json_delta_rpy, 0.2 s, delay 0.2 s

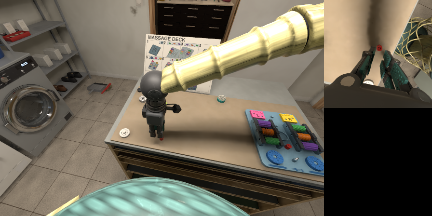R 414 151 70, 0 0 -100, -99 -17 0, 24. Camera 126 27 539, 65 23 -73, 34 -94 0

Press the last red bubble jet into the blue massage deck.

{"arm": {"position": {"x": 0.8, "y": -2.0, "z": -3.1}, "grip": 0.30}}
